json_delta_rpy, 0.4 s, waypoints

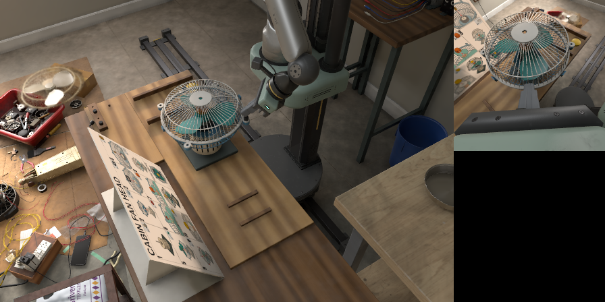R 353 300 1017, 48 -44 -76, -67 -74 0, 0. Base. Camera 744 1024 1797, -27 -60 -76, -89 45 -4

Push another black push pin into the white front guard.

{"arm": {"position": {"x": -0.1, "y": 0.3, "z": 3.9}, "rotation": {"roll": 0.1, "pitch": 0.0, "yaw": 0.0}}}
